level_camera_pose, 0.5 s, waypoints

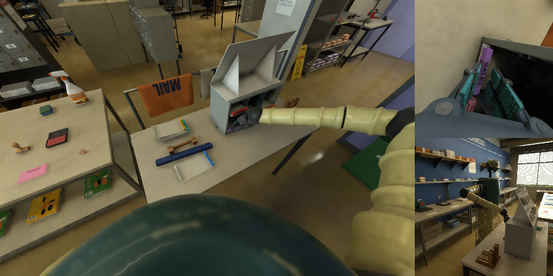R 196 694 656, -26 84 48, -40 -54 74, 24. Base. Head 8 51. Camera 766, 0 78 62, 100 0 0
R549673414474584548460446574024 B500500500 E500500

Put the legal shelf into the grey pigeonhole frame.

R549666399469587539446451568038 E501500
